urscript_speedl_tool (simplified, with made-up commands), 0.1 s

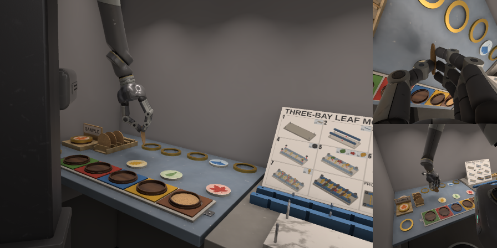R -167 219 1044, 34 94 1, 94 -34 2, 0, tips 0 -12 175, 30 9 178, 0 9 178, -30 9 178. Base. Camera 358, 1 19 98, 100 -7 0

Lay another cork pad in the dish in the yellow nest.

speedl(in_tool([-0.211, 0.081, 0.052, -0.44, -0.56, 1.14]), a=5)
rq_move(255)
set_thumb([0.000, 0.000, 0.000])
set_index([0.000, 0.000, 0.000])
set_middle([0.000, 0.000, 0.000])
set_ring([0.000, 0.000, 0.000])
set_base([0.000, 0.000, 0.00])
